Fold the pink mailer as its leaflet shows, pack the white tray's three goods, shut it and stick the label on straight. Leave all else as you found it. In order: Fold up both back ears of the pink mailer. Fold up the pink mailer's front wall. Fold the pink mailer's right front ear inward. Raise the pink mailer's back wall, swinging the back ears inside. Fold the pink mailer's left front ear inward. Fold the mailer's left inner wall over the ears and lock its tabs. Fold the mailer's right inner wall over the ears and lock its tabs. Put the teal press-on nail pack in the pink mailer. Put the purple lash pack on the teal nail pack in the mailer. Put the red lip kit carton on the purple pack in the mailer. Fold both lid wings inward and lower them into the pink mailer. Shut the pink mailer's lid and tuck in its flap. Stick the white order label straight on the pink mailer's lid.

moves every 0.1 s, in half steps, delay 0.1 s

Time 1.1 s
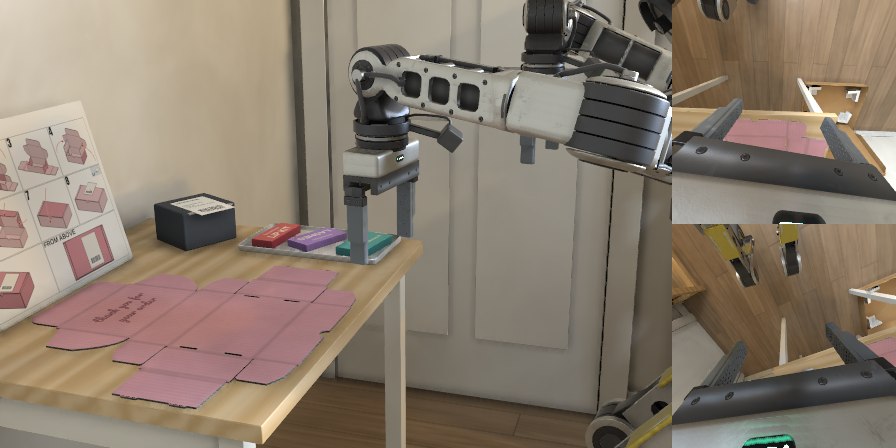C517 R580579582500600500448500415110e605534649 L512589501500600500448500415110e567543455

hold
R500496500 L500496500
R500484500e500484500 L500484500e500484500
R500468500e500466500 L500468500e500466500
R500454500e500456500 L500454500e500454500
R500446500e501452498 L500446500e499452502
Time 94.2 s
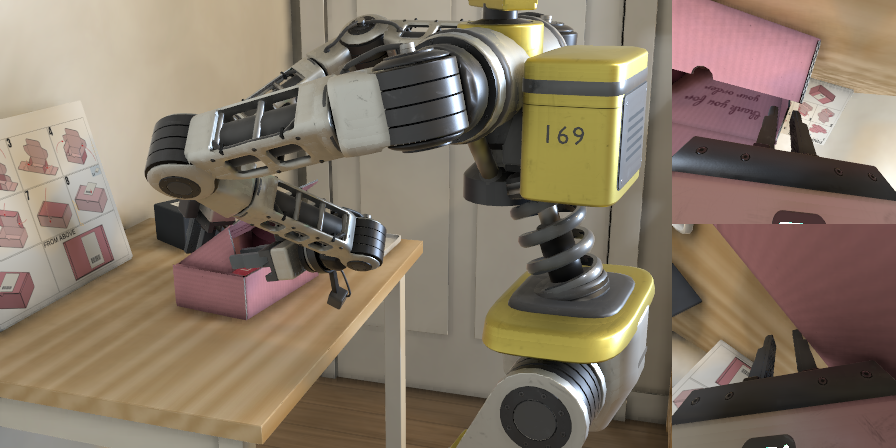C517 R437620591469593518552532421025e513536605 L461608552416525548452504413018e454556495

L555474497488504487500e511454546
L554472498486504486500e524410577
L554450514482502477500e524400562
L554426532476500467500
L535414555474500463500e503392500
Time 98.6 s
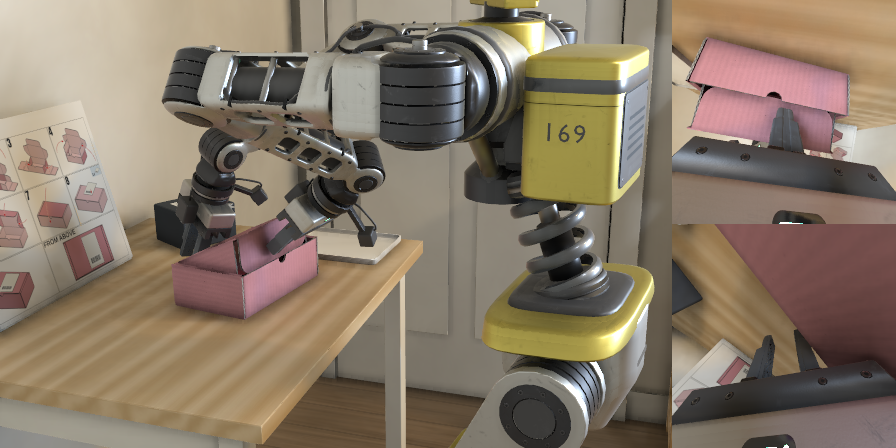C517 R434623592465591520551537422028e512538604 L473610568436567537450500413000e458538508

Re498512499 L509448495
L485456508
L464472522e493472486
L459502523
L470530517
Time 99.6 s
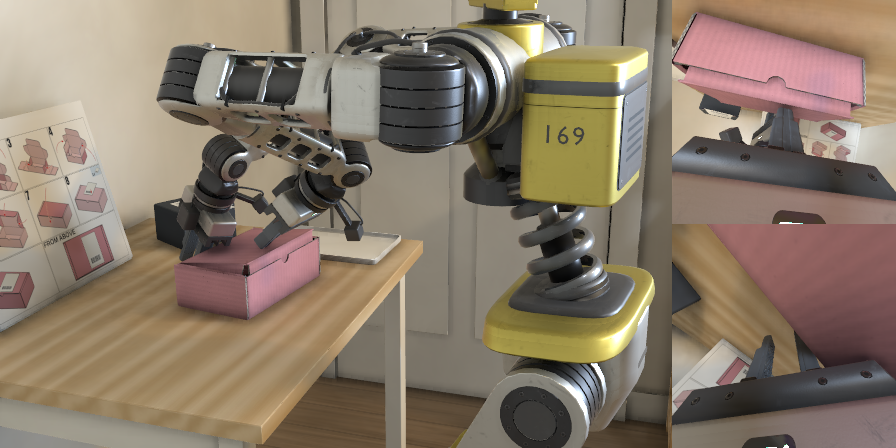C517 R434625592463590522550540423029e512540604 L467610571436567537451500413000e457538507

R518424491500500497500e519452524 L500510500
R520400488498500499500e521440525
R526408493500498500500e528438526 L501504498
R546432526508494506500 L503488497
R572464560517490514500 L505470497
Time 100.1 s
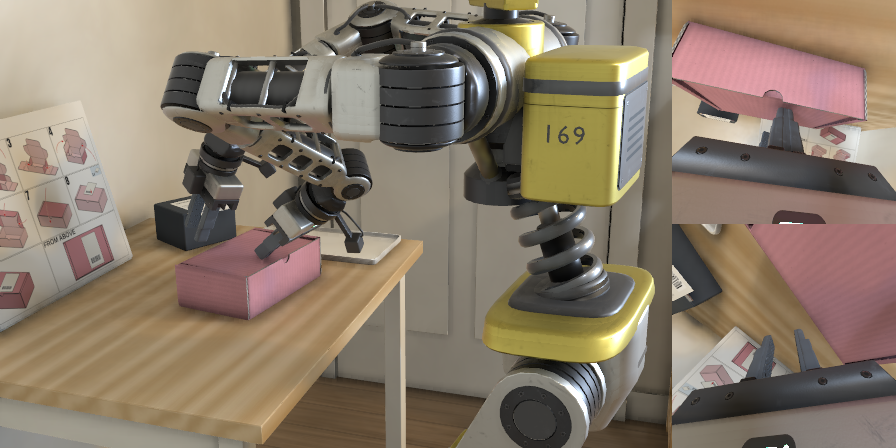C517 R439607590463590522550539423030e517528610 L467613571435567537451500413000e458539507

R586480578520486517500 L506460500
R586482578521486518500e601490572 L504462498e500472497
R582482579526488519500e611514570 L498464499
R572484582533490523500e609540560 L493466505498500499500
R536494575544498529500e564552536 L486472517492500488500
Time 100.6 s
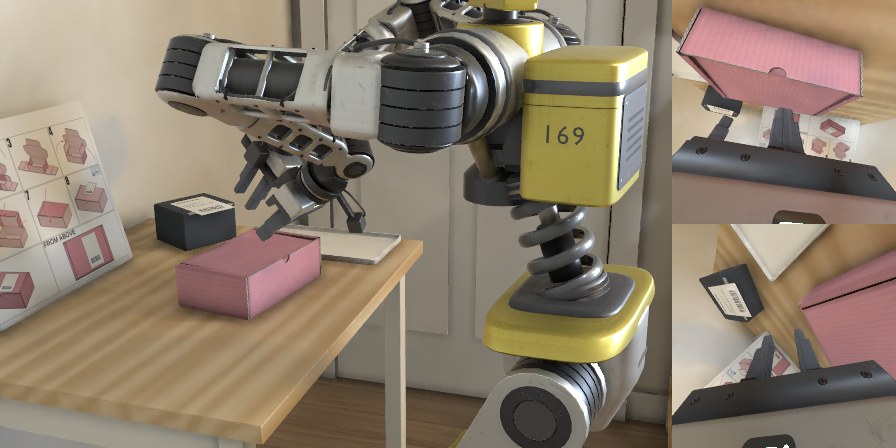C517 R460599609447578533550560438030e541523628 L468604571436567537450500413000e457533506

R494502566553508537500e498554506 L477476528484500476500
R455510551557514538500e446572483 L473478532482500469500e496486492
R435512537557518538500e420590464 L473478535481500466500e496490492
R432522529551520535500 L476480535481500466500e502494501
R437532525544518532500 L476478532483500467500
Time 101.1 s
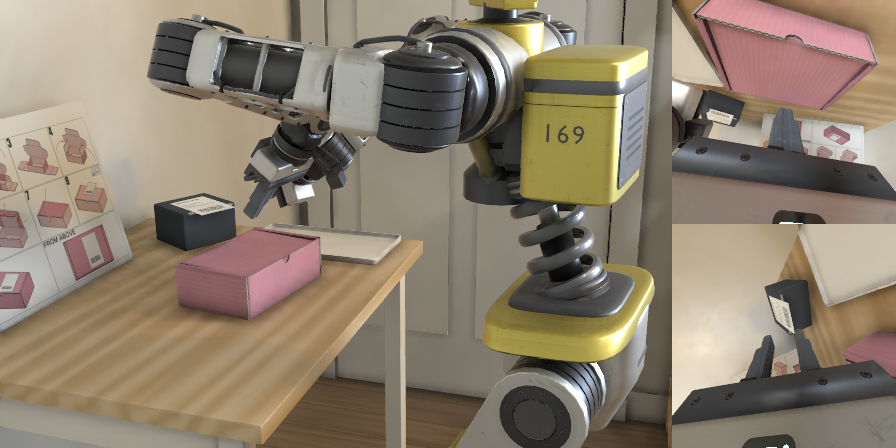C517 R457600625432536564524593472030e540541629 L462598577451583527451499413000e456529503

R449550523530510523500 L477476533483500467500
R466564521515504510500 L477476533480500468500
R484576516506502500500 L475480536480500468500
R493510505498500499500 L495512503502500501500
R497506503 L503522490510500516500
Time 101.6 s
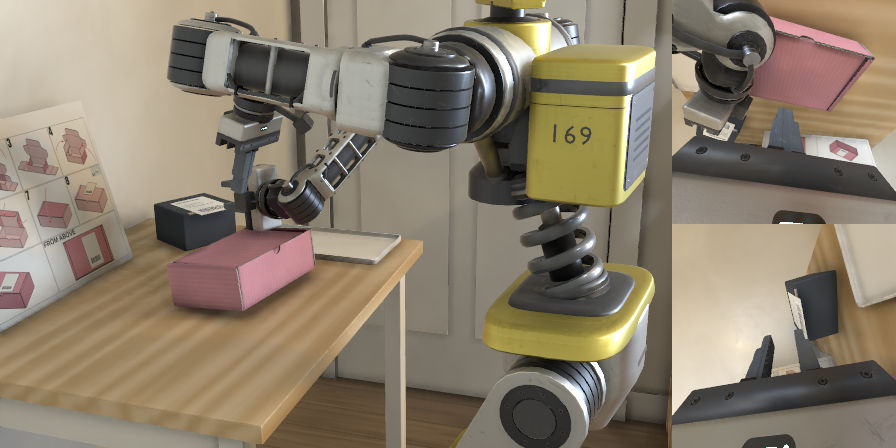C517 R446604630434514574507599488030e530552620 L457590586479597512451500413000e459530509

hold
hold
R496506502
R497508503
hold
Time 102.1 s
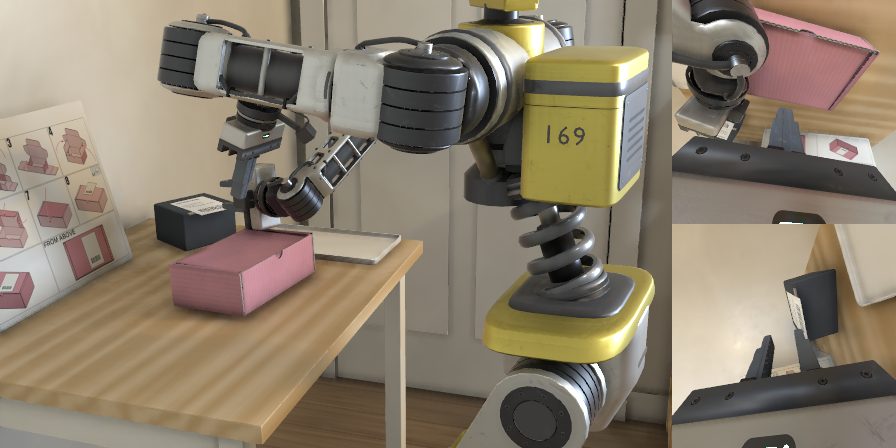C517 R446603631434514574507599487030e530552621 L458593584472595516451500413000e457529506

R500506503 L497500503498500499500
R502490504504496501500 L491496511495500491500
R502472507506488502500 L482490519489500483500
R501474514506472505500 L478486523487498478500
R503492515505458507500e564492538 L480484520488498480500
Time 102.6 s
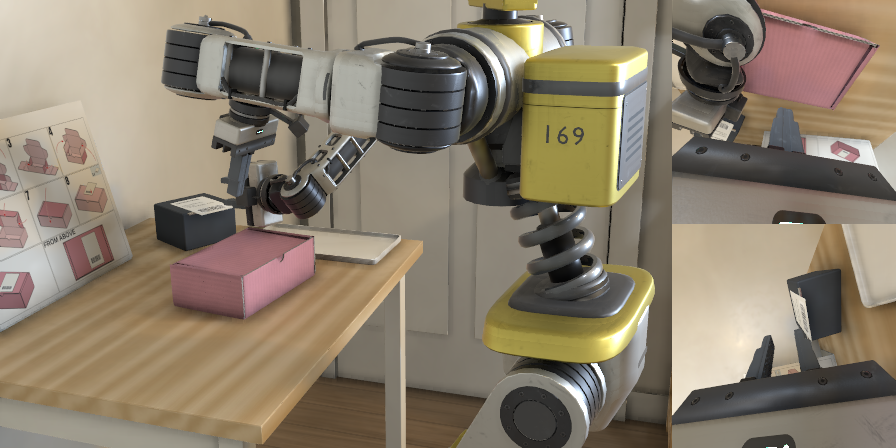C517 R446601631431512571506599489030e533550623 L456591586478597512451499413000e459530508

R506512518505452507500e578514537 L488492511493500486500
R510528516505454507500 L495498503
R507558511503468505500
R499578504503482503500e506558487
R497558500e499546486
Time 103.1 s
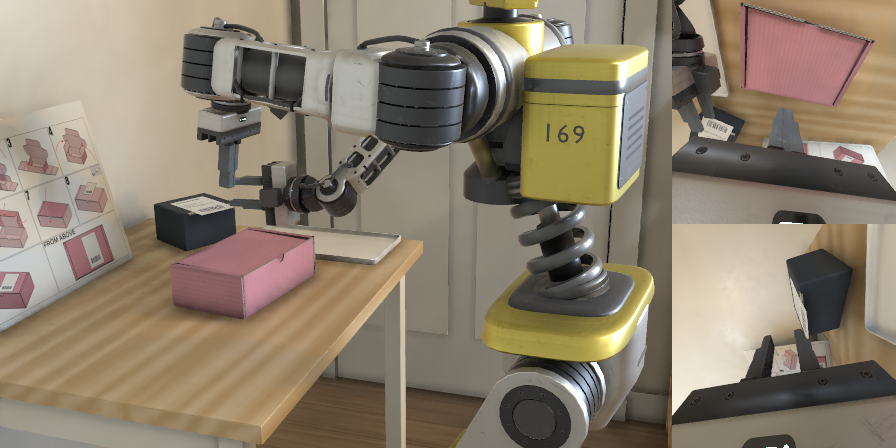C517 R448606636410505542503600495030e547553630 L453589589488599506451500413000e463531513

Re504516495
R498498499
hold
hold
hold
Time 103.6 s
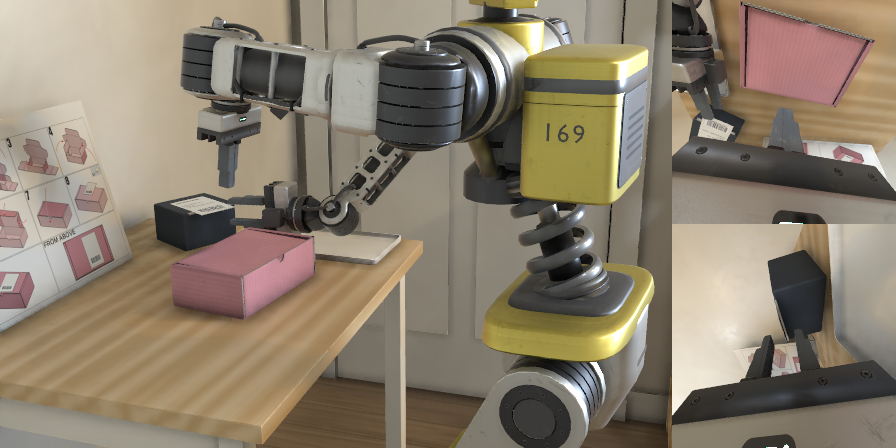C517 R448613636408505539503600496030e547559628 L453589589488599506451500413000e463531513

R502500501 L502500501
R500500503 L503498503
hold
hold
hold
R479502509 L500500500500500500530
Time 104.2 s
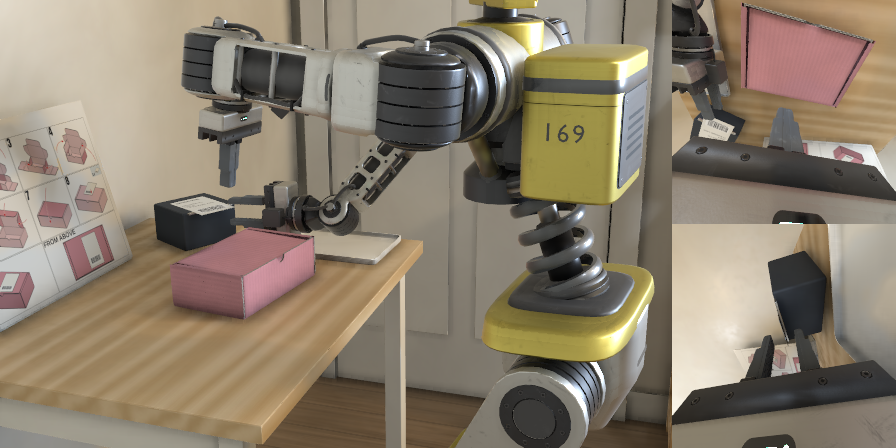C517 R448613636408505539503600496030e547559628 L453589589488599506451500413000e463531513

R460504516
R455504517498502499500
R463502516
R478500510
R493500505500500500500
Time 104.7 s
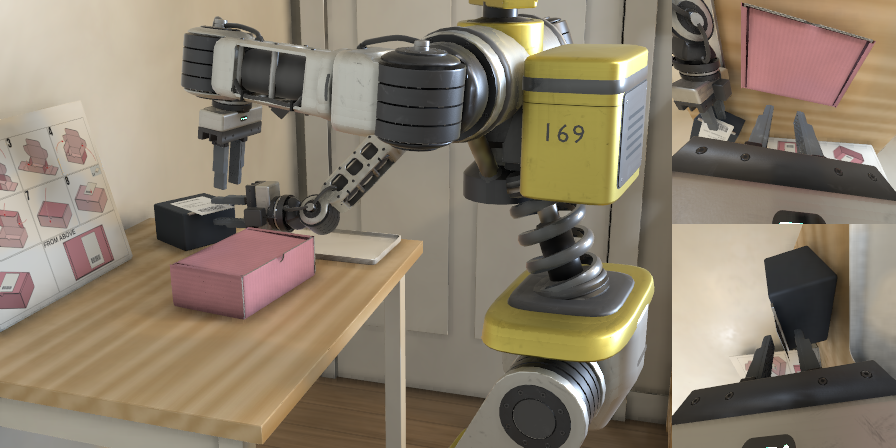C517 R439614640409505540504600495030e542561625 L453589589488599506451500413030e463531513

R500500500
hold
hold
hold
R500500500500500500470
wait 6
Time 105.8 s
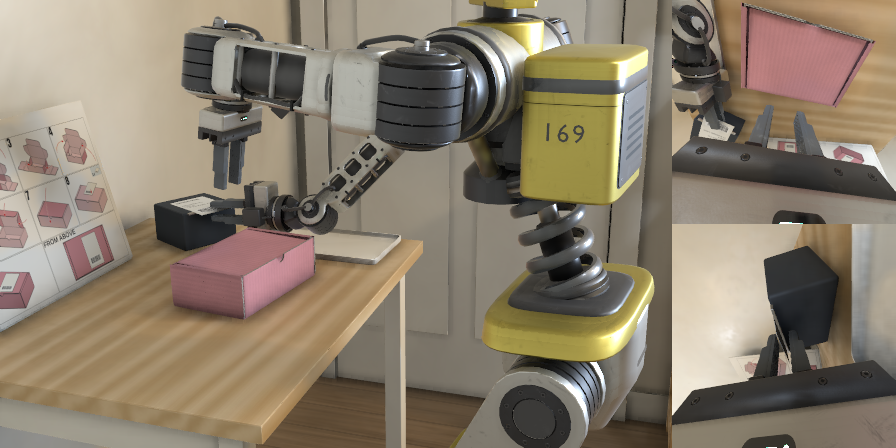C517 R438613640408505540503600495004e541561624 L453589589488599506451500413030e463531513

hold
hold
hold
R500490500
R500474500
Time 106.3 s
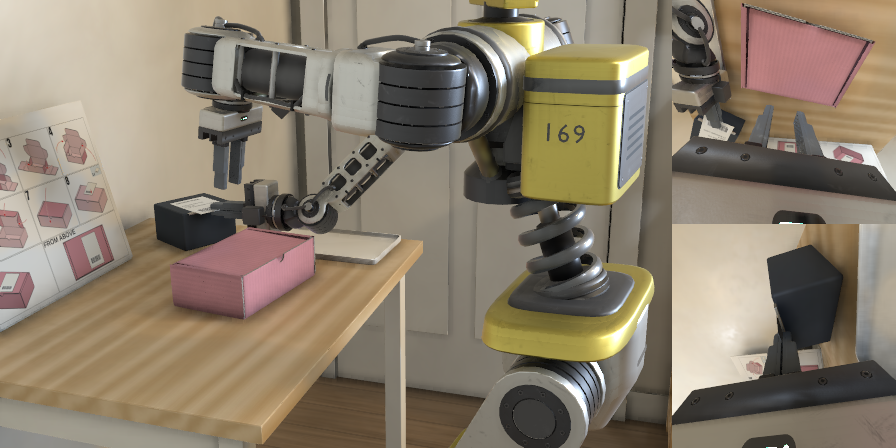C517 R438613640409504540503600496000e541561624 L453589589488599506451500413030e463531513

R503458497e510468516
R510456488
R522444464500496500500
R537436440500492500500
R548458412500486500500e536472520
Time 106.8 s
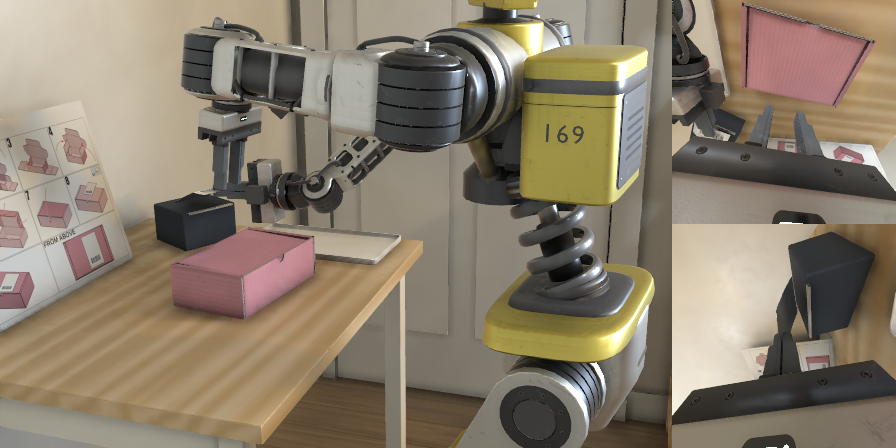C517 R442601634408505538504600495000e545554629 L453589589488599506451500413030e463531513

R552488392502482501500e525490511
R554506383502478501500e519504505
R555508382500478500500e516512503
R555506382499478502500e510514501
R557508383500478500500e507520498
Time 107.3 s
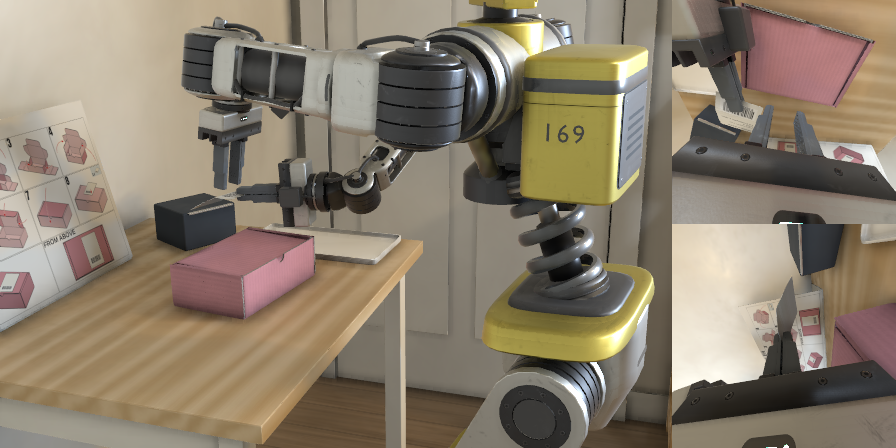C517 R456598606403505522505600496000e553551632 L453589589488599506451500413030e463531513

R557508383500478500500e512536495
R553506390500478500500
R531502432
R511502475
R500502497
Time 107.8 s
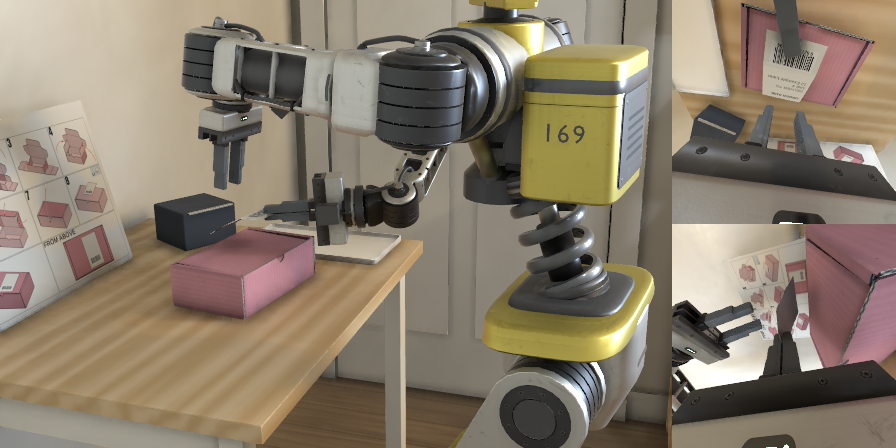C517 R468599582400506507505600497000e554558631 L453589589488599506451500413030e463531513

hold
R499500502499498502500
hold
R499512502 L500516500
R497530500 L500544500
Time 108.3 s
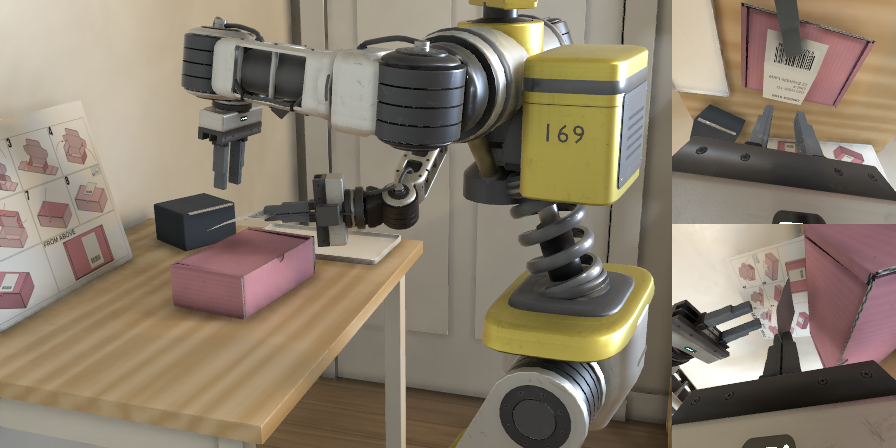C517 R468599581400505506505600496000e554559631 L453589589488599506451500413030e463531513

R498540499 L502566501
R501538498 L502570501
R506528500 L502568501
R505520497 L500566500e506530505
R504512498 L500560500e507524504
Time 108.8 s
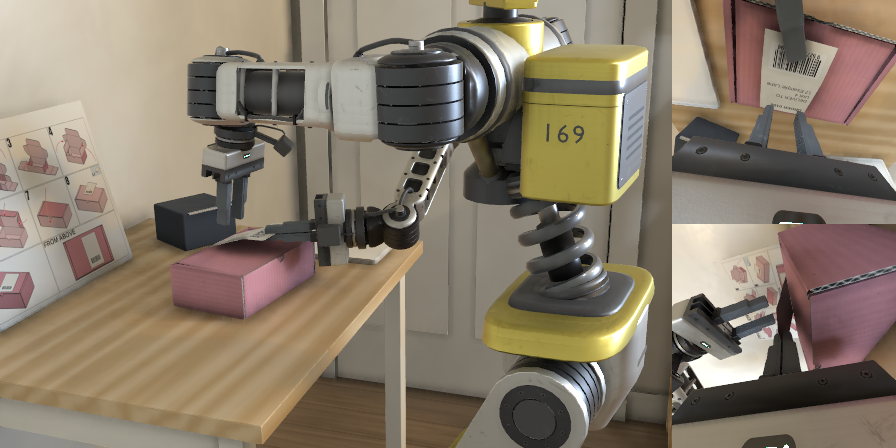C517 R468608581400505506504600496000e553563629 L454606589488599506451500413030e463540514

L500548500
R500500500 L502532501
L500514500
L500512500
hold
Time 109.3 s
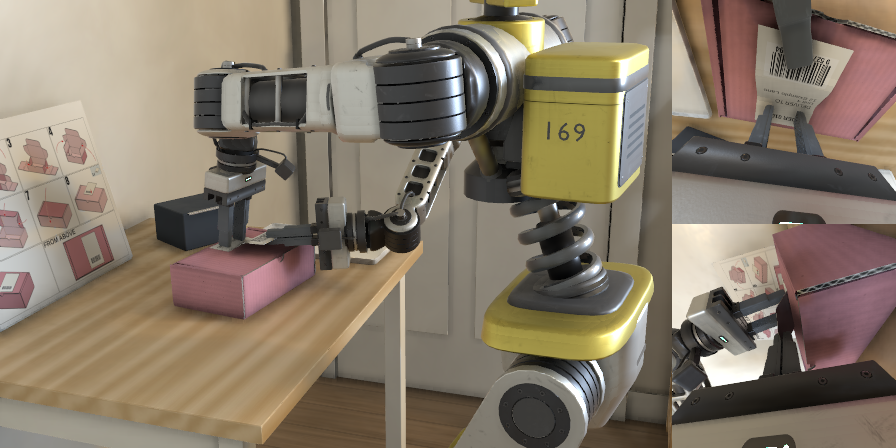C517 R469609581400505506505600496000e553564628 L454614589488599507451500413030e465544515

hold
R500496500500498500513
R504494498
R524494487500500500500
R547492482
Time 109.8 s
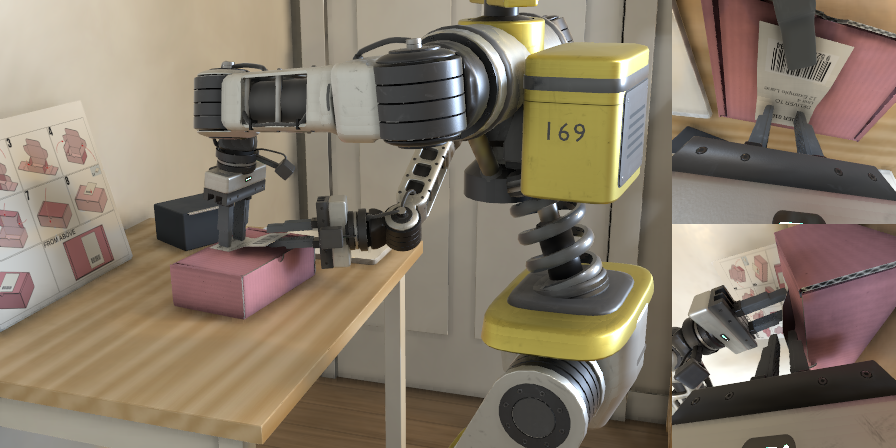C517 R470608581400505506505600497013e554564629 L454614589488599507451500413030e465544515

R566486508e564498517
R572480545e602480525
R565480565e611466523 L500512500500500500500
R556484570
R549490572
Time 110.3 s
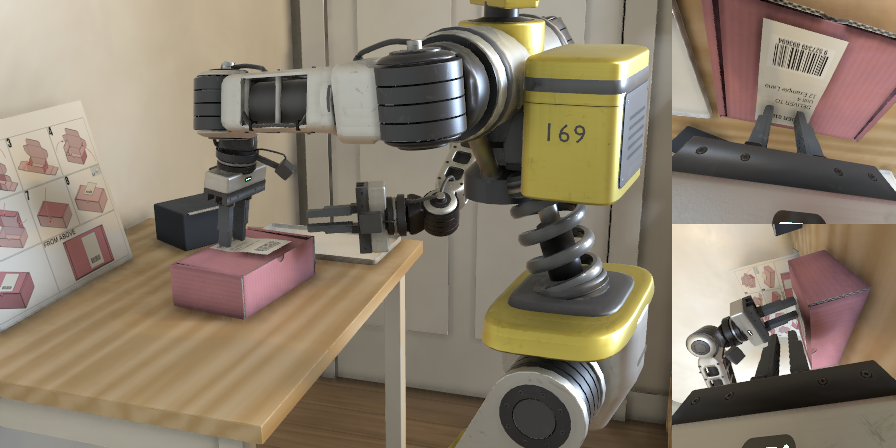C517 R487604588400505506505600497013e572560633 L454614589488599507451500413030e465545515

R542492574e588462498 L501508498
R539492575e582462493 L503492497
R539494569 L511478493
R525494545 L533478483
L549494473
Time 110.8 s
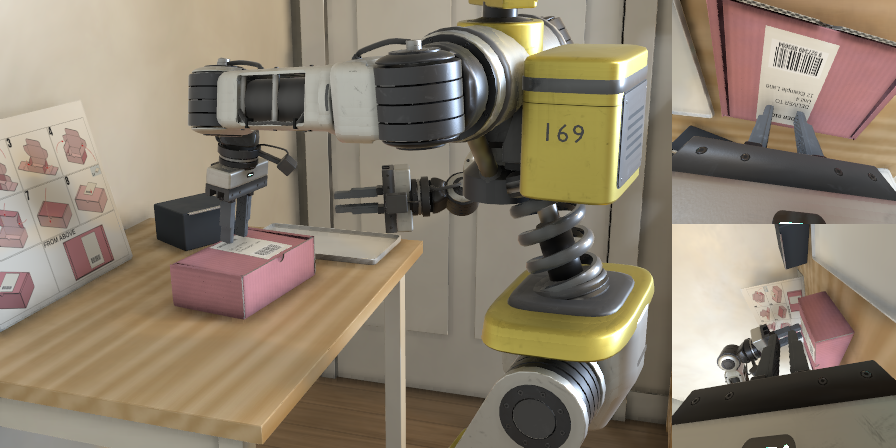C517 R498602607400505506505600497013e594549633 L455611588488599507451500413030e464543514

L536518478
L512532492
R500502500 L501526498
hold
L500512500
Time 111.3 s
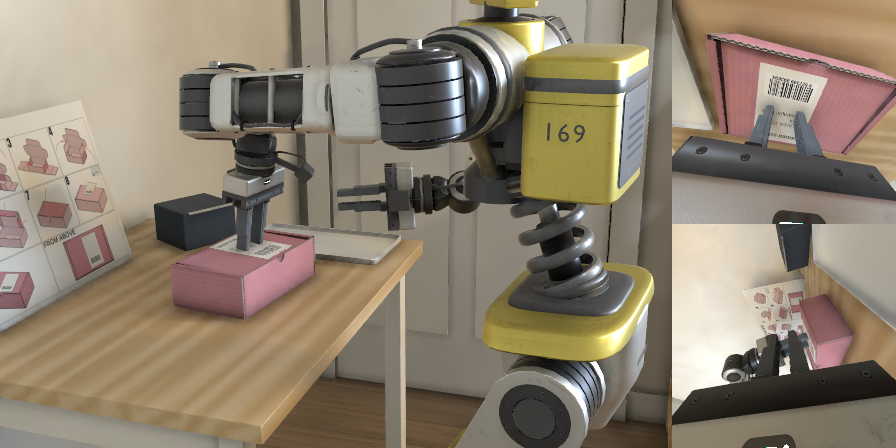C517 R498601608400505506505600497013e596548633 L461614585487599507451500413030e461544511

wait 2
L500508500
L504492498e499488502
L511476493
L534476481
L553494471
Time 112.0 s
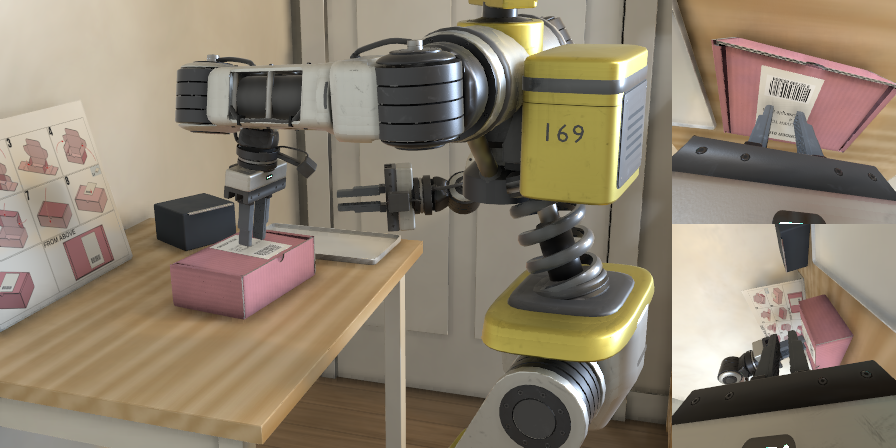C517 R498602608400505506505600497013e596548633 L463611584488599507451500413030e460542511

L539520478
L515536492
L501528498
hold
hold
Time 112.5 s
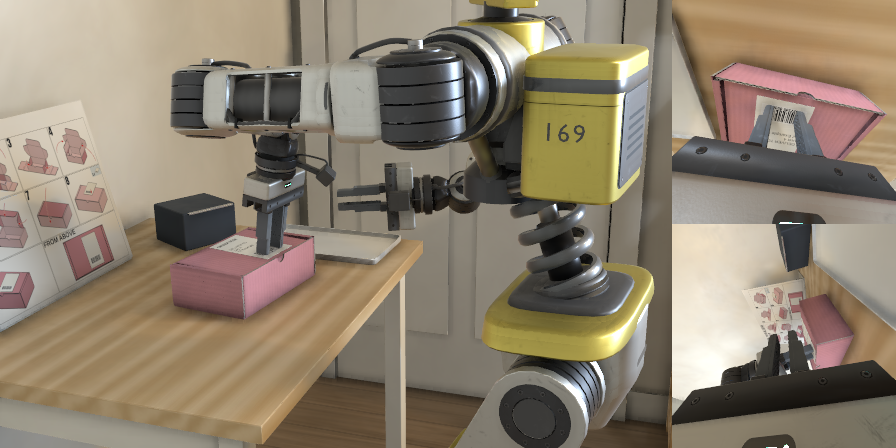C517 R498601608400505506505600497013e596548633 L470614580487599507451500413030e459543509

hold
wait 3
R499500502500500500540 L500476500500500500540e497480497
R499500502500500500540 L497442495500500500540e491460489
R500498500500500500540 L483422473502500501540
R501500498500500500540 L471428444502500501538
